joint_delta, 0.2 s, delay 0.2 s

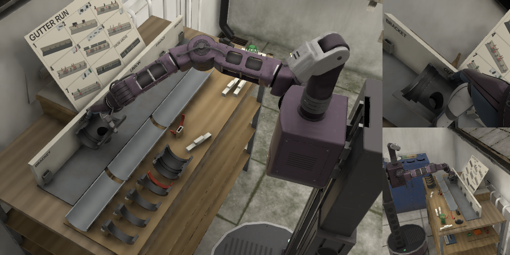R joints 97 9 -120 60 74 -51 77, 676 -32 106, 2 6 -100, 98 -21 1, 81, tips 13 -17 100, 18 95 102, 3 91 104, -10 93 100, -24 86 87. Torso joints 678. Base. Camera 148 733 1116, 18 -63 -75, -96 -29 2

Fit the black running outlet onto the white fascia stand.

R486497505492486499499500t500502500i500499500m500500500r500500500l500500500 B500500500
